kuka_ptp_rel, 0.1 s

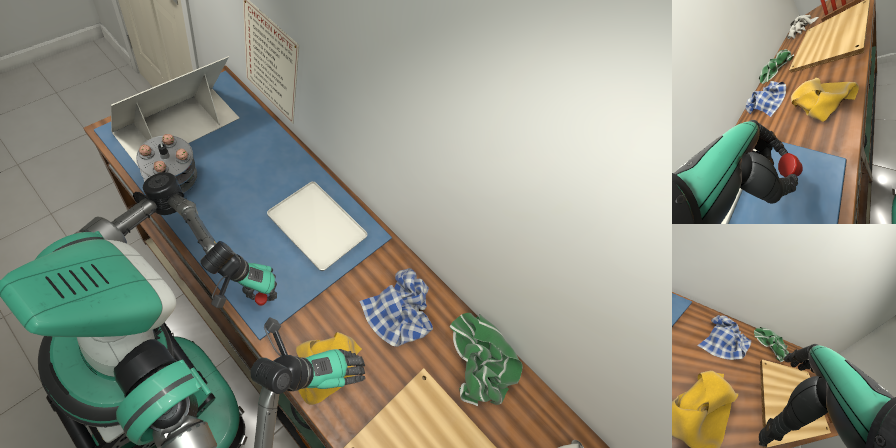R joints 106 99 -49 134 -102 97 -127, 378 -388 304, 21 -10 -97, 88 -41 24, 96, tips 15 -12 123, 21 106 124, 4 106 125, -13 107 122, -28 104 102. L joints 92 19 -69 119 63 -87 51, 388 -101 154, 0 0 -100, -72 70 -1, 16, tips 15 -25 124, 16 -68 125, 6 -44 67, -9 -40 59, -21 -39 54. Torso joints 207. Base. Camera 116 -484 1354, 42 31 -85, 74 -66 13

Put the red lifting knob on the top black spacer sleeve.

R: PTP_REL {A1 0.02, A2 0.06, A3 0.01, A4 0.02, A5 0.04, A6 -0.02, A7 -0.02}
L: PTP_REL {A1 1.56, A2 1.24, A3 2.72, A4 -1.88, A5 2.86, A6 -1.42, A7 -2.52}
L: GRIP(1.9)
L: SET_middle({middle_x 0.0, middle_y 0.0, middle_z -0.9})
